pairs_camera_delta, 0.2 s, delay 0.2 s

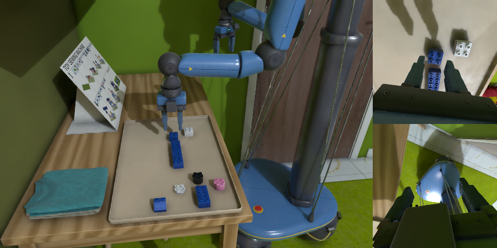R 189 -370 1426, 2 86 51, 78 -33 53, 94. L -47 6 992, 2 86 51, 100 -2 1, 41. Base. Camera 574, -2 -86 -51

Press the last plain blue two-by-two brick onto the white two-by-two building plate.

R: position x=+0 y=+0 z=+0 | L: position x=+1 y=+25 z=+15 | base forward=+0 left=+0 turn_left=+0.0
